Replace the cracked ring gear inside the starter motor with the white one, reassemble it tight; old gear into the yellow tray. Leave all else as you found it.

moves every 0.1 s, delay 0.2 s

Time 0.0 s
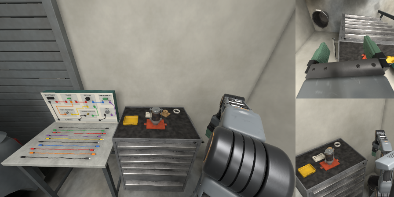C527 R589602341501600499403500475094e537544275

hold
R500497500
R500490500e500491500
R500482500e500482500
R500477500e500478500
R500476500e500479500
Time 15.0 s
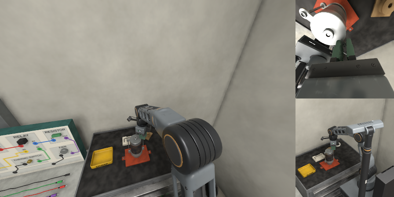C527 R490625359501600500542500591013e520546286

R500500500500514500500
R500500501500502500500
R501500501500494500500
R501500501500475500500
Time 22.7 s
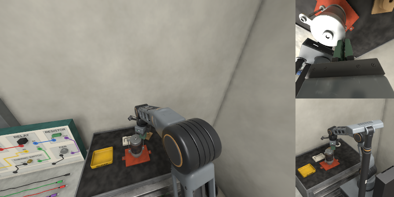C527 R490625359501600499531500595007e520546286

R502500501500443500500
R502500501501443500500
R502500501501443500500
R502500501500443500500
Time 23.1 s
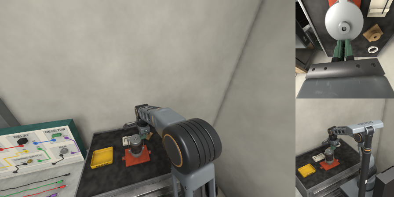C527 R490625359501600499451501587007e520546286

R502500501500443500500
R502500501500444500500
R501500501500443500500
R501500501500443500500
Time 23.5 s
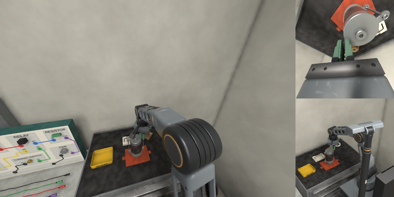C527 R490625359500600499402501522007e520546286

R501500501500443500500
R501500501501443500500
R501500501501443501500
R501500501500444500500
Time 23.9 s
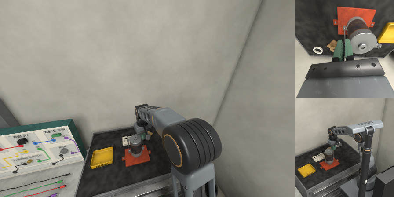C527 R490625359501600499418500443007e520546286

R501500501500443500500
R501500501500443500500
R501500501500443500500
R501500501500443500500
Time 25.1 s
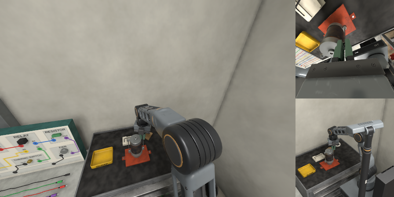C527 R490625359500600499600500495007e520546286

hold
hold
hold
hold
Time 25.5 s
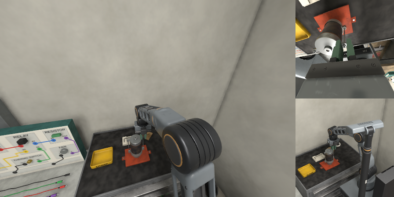C527 R490625359501600499599500517013e520546286

hold
R500500500500523499500
R500500500500546499500
R500500500500555500500
R500499500501556500500
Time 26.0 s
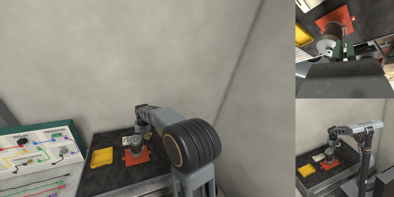C527 R490625359501600499600499494013e520546286

R500499500500556499500
R500500500500556499500
R500501500500556500500
R500500500500556500500
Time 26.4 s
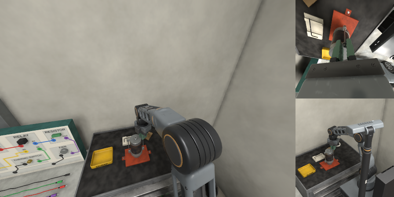C527 R490625359501600499564499423013e520546286

R500500500500556500500
R500500500500556499500
R500500500500556500500
R500500500500557500500
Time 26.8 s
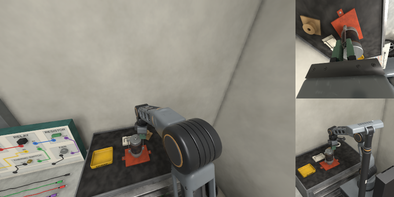C527 R490625359501600500486500401013e520546286

R501500500500556500500
R500500500500556500500
R500500500500556500500
R500500500499557499500
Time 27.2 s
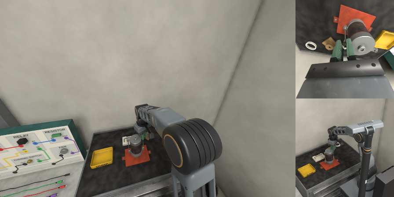C527 R490625359501600500417501444013e520546286

R500500500499556499500
R500500500500556500500
R500500500501557500500
R500499500500556500500
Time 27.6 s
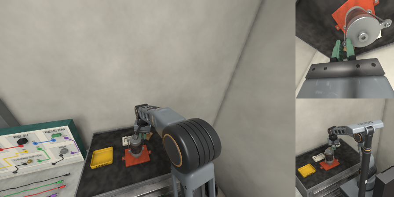C527 R490625359501600499403501523013e520546286

R500500500500556500500
R500500500500556499500
R500500500500556499500
R500500500500556500500
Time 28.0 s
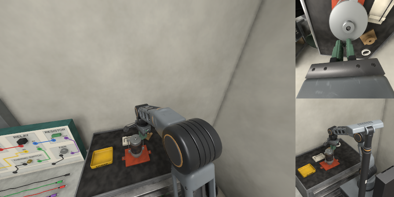C527 R490625359501600500452501588013e520546286

R500500500500556500500
R500500500500556500500
R500500500500556499500
R500500500500553499487
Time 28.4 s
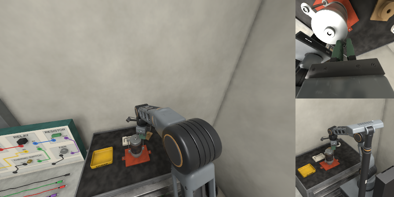C527 R490625359501600499533500594013e520546286

R500500500500534500500
R500500500500514500500
R501500500500503500500
R501500501500494500500
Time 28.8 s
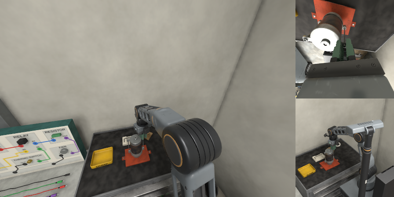C527 R490625359501600499581500558008e520546286

R501500501500474500500
R502499501500455500500
R502499501500445500500
R502499501500443501500
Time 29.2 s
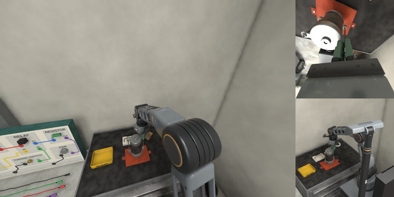C527 R490625359501600499566500575007e520546286

R502499501500443501500
R502499501501443500500
R502499501501443500500
R502500501500443500500
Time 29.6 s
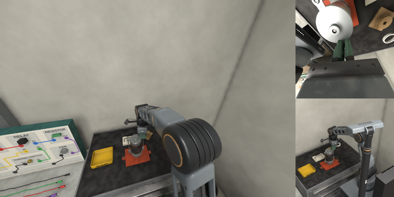C527 R490625359501600499490501599007e520546286

R502500501500443500500
R502500501500443500500
R502500501500443500500
R501500501500443500500
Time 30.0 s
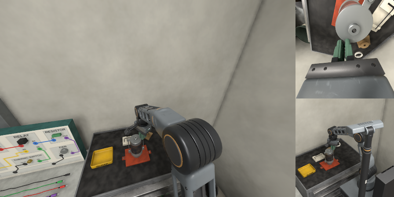C527 R490625359501600499420501560007e520546286

R501500501500444500500
R501500501500443501500
R501500501500443501500
R501500501500443500500
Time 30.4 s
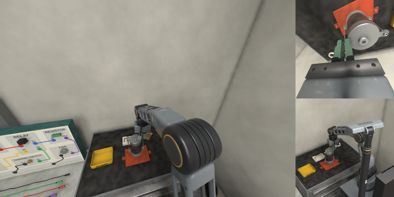C527 R490625359501600499402501482007e520546286

R501500501501443500500
R501500501501443501500
R501500501500443500500
R501500501500443500500
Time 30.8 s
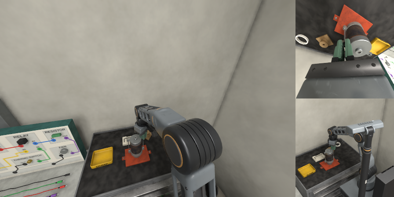C527 R490625359501600500448500415007e520546286

R501500501500442500500
R501500501500444500500
R501500501500444500500
R501500501500443501500
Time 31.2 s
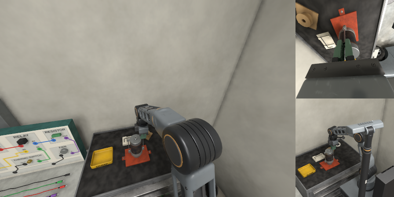C527 R490625359501600499527499404007e520546286

R501500501500443501500
R501500501501443500500
R501500501501442500500
R501500501500447500510
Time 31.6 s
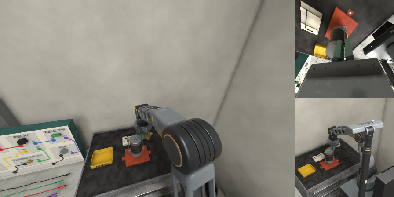C527 R490625359501600499589499455007e520546286

R501500500500464500506
R501500500500484500500
R501500500500495500500
hold
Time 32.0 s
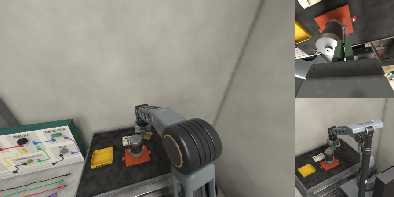C527 R490625359501600500599499515007e520546286

hold
hold
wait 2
R500500500500523500500
R500500500500546500500
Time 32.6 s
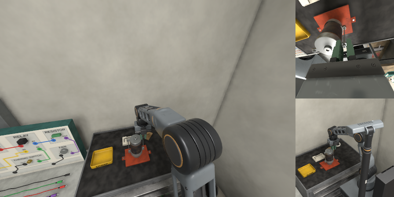C527 R490625359501600500598499518013e520546286

R500500501500556500500
R500499500500556500500
R500500500500556500500
R500500500500557499500
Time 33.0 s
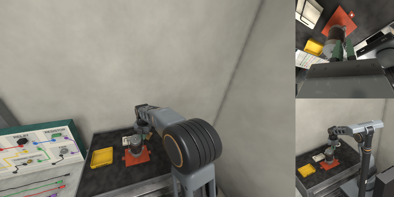C527 R490625359501600500589499455013e520546286

R500500500500557499500
R500500500500556500500
R500500500500556500500
R500500500500556500500
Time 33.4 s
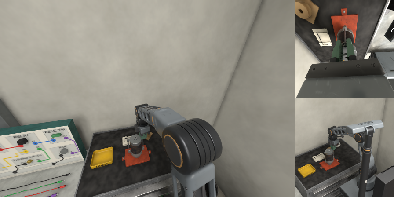C527 R490625359501600500527499404013e520546286

R500500500500556500500
R500500500500556500500
R501500500499556499500
R500500500499556499500
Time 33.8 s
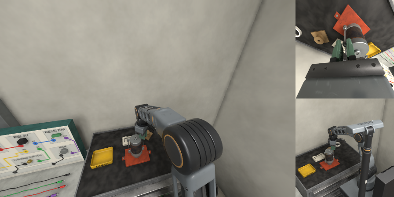C527 R490625359501600500447500415013e520546286

R500500500500557500500
R500500500501556500500
R500500500500556500500
R500500500500556500500
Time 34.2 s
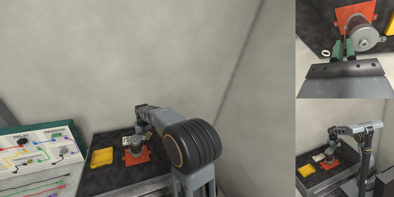C527 R490625359501600500402501482013e520546286

R500500500500556499500
R500499500500557499500
R500500500500556500500
R500500500500556500500
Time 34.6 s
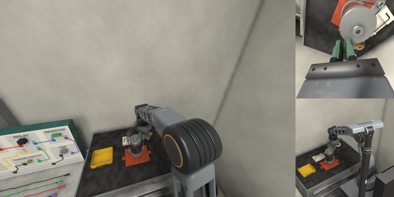C527 R490625359501600500421501561013e520546286

R500500500500557500500
R500500500500556500500
R500500500500556500500
R501500500500556499500
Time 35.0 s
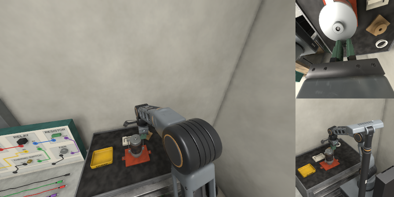C527 R490625359501600499492501600013e520546286

R500500500500556499500
R500500500500553500487
R500500500500535500500
R500500500500514500500
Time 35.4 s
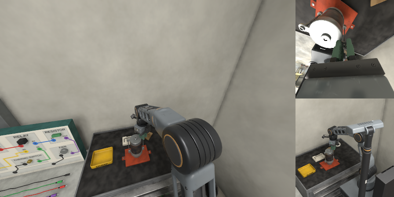C527 R490625359501600499568500573013e520546286

R500500500500502500500
R500500500500494500500
R501499501500475500500
R501499501500455500500
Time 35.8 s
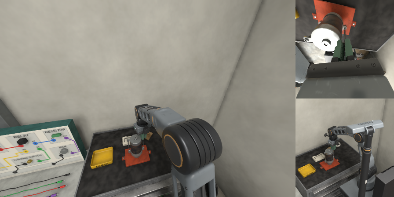C527 R490625359501600499581500558008e520546286

R501499501501445500500
R502499501501443500500
R502499501500444500500
R502499501500444500500
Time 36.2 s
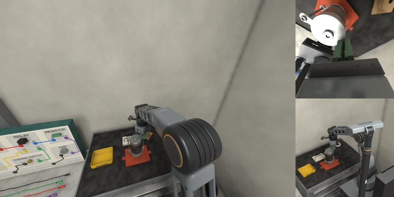C527 R490625359501600500530500595007e520546286

R502499501500443501500
R502499501500442501500
R502499501500443500500
R502499501501444500500
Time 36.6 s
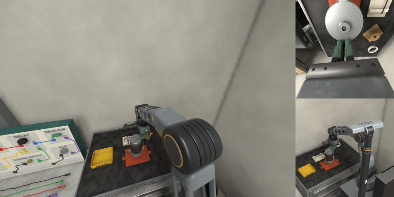C527 R490625359500600499450501587007e520546286

R501499501501444500500
R501499501500443500500
R501499501500443500500
R501499501500443500500
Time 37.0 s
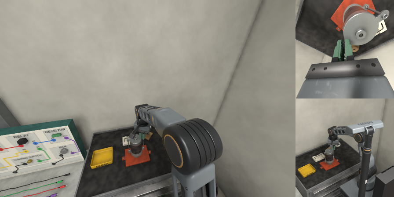C527 R490625359500600499403501522007e520546286

R501499501501443500500
R501499501501443500500
R501499501500444500500
R501499501500444500500
